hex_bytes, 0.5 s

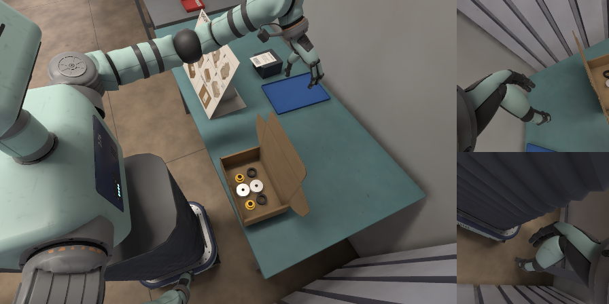R -176 978 -31, 13 96 -26, 5 26 96, 39, tips 13 13 105, 18 65 106, 4 65 106. L 188 437 487, 0 100 0, -79 0 61, 60, tips 13 -3 104, 18 -76 105, 4 -76 105. Base. Camera 1589, -2 87 50, 100 3 0

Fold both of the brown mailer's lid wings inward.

4FE8E24E584D96064841B80678080080188B7FA8008858018298F28D2962809B35413800800800800800800800800800800800800
